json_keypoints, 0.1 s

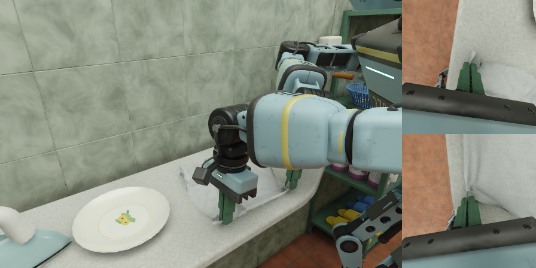R 391 207 905, 14 20 -97, 82 -57 0, 2. L 542 359 908, 5 6 -100, 71 -70 0, 2. Camera 504 785 1287, 18 -90 -40, -98 -19 -3
{"right": {"points": [373.6, 182.8, 1021.5, 381.8, 212.9, 905.1, 399.5, 200.7, 905.2]}, "left": {"points": [536.2, 351.6, 1028.1, 550.2, 351.2, 908.4, 534.8, 366.3, 908.5]}}

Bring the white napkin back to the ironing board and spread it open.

{"right": {"points": [373.4, 181.3, 1018.4, 376.9, 215.1, 902.2, 402.9, 197.1, 902.1]}, "left": {"points": [537.3, 351.8, 1025.1, 554.9, 347.8, 905.4, 532.3, 370.0, 905.5]}}
